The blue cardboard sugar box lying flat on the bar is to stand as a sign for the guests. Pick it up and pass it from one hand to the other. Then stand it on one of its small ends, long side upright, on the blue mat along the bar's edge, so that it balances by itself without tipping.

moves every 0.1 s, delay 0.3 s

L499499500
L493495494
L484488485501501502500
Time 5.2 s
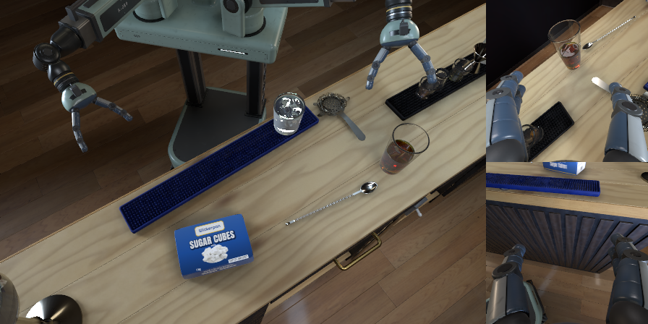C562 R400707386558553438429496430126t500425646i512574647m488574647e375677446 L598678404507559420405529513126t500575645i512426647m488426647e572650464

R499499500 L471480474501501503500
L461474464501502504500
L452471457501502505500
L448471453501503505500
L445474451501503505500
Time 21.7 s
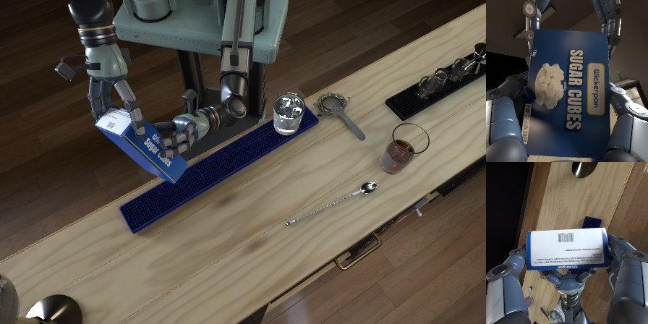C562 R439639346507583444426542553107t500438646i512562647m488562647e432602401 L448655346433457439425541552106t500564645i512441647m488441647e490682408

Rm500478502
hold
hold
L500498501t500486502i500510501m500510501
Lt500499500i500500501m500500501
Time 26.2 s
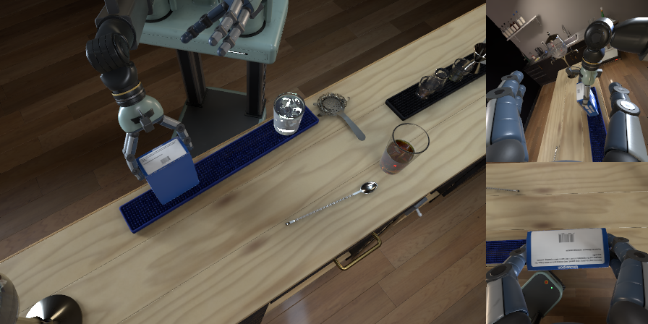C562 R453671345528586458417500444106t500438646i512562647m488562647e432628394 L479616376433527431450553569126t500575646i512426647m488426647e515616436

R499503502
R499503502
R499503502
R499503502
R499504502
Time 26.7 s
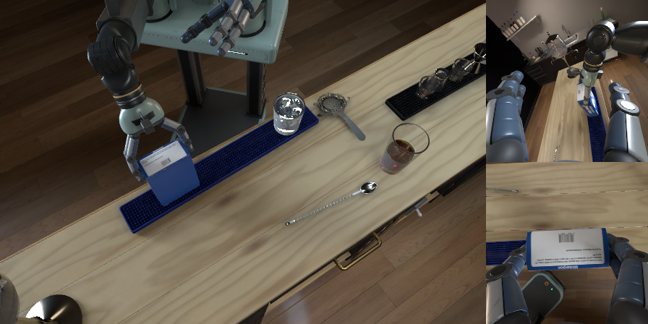C562 R452673344528586457416500445106t500438646i512562647m488562647e432630394 L479616376433527431450553569126t500575646i512426647m488426647e515616436

R499506501
R499508501
R499499500500500500500
hold
hold
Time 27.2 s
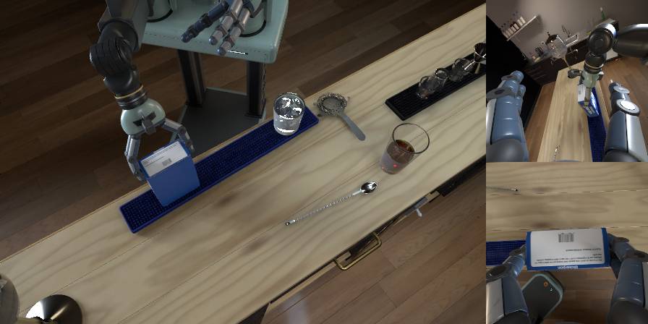C562 R453674345528585456417499445106t500438646i512561647m488562647e432631395 L479616376433527431450553569126t500575646i512426647m488426647e515616436

hold
hold
hold
Rt500520502i500482502m500482502
Rt500507501i500493501m500493501
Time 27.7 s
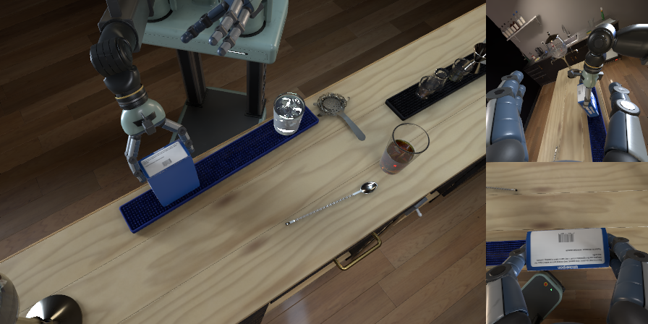C562 R453674345528585456417499445106t500438646i512561647m488561647e432631394 L479616376433527431450553569126t500575646i512426647m488426647e515616436

Rt500499500i500501500m500501500
Rt500497500i500503500m500503500
Rt500496500i500505500m500505500
Rt500492501i500508500m500510500
Ri500509500
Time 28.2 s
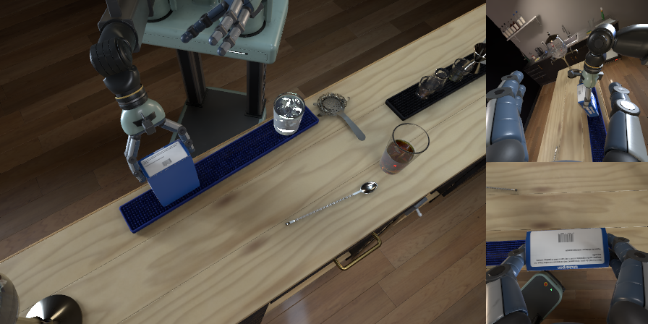C562 R453674345528585456417499445111t500435645i512563647m488563647e432631394 L479616376433527431450553569126t500575646i512426647m488426647e515616436

Rt500495501m500506500
Rt500497500
R499499500501500500500
R499498500
R499490501
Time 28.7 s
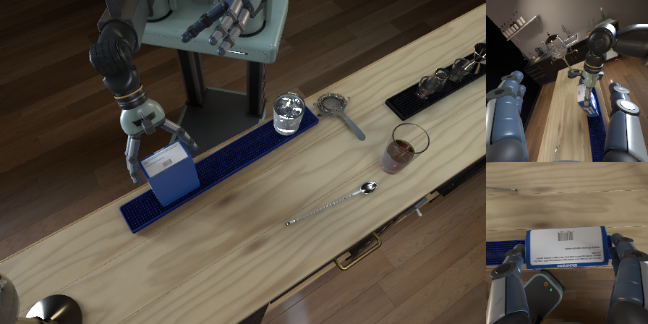C562 R452674345528585456417499445126t500426646i512574647m488574647e432631395 L479616376433527431450553569126t500575646i512426647m488426647e515616436

R499480502
R498465504
R497453507499500500500
R496445510498500499500
R495443514497500499500
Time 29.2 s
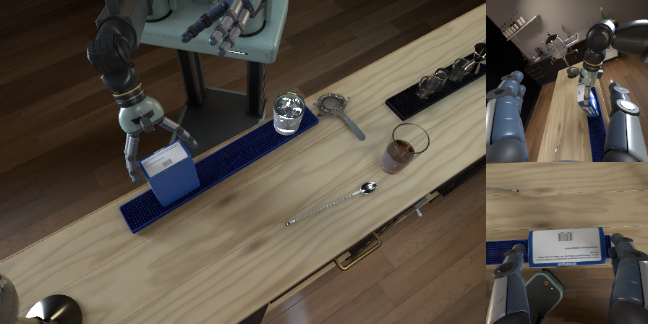C562 R452671345528586457416500445126t500425646i512574647m488574647e432629394 L479616376433527431450553569126t500575646i512426647m488426647e515616436

R495448516496500499500
R495457516496500499500
R496471512
hold
R498493503
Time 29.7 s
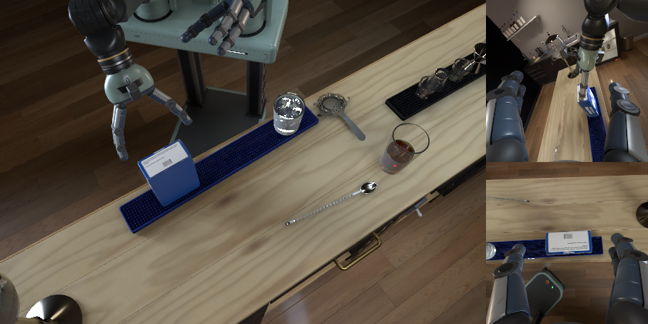C562 R451652349529584454416498445126t500425646i512574647m488574647e431614398 L479616376433527431450553569126t500575646i512426647m488426647e515616436

R499497501
hold
hold
hold
hold
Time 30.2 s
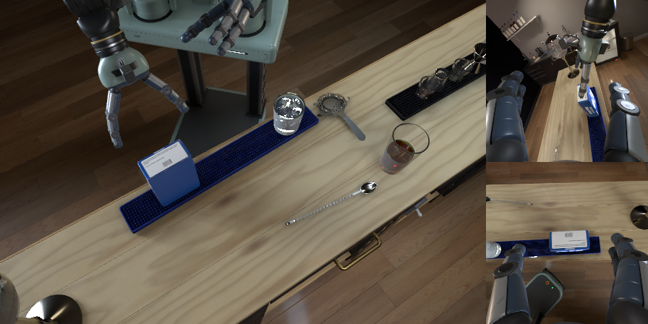C562 R450646351529583453416498445126t500425646i512574647m488574647e430608402 L479616376433527431450553569126t500575646i512426647m488426647e515616436

hold
R500500499
hold
hold
hold
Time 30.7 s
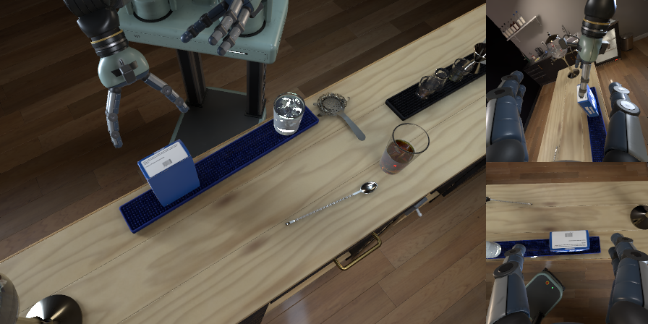C562 R450646351529583453416498445126t500425646i512574647m488574647e430608402 L479616376433527431450553569126t500575646i512426647m488426647e515616436

R499499500
hold
hold
hold
hold
